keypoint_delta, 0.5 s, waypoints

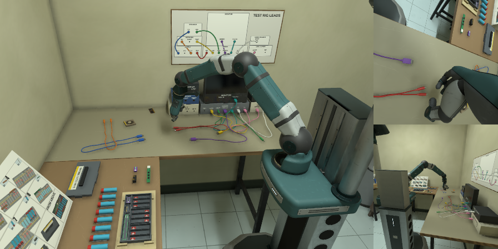R -28 688 1267, 13 73 67, -50 63 -59, 16, tips 17 25 107, 17 68 108, 6 44 74. Base. Camera 1633, 1 51 86, 100 -2 0

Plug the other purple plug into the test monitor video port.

R561510474459558440522538411t500500500i500500500m500500500
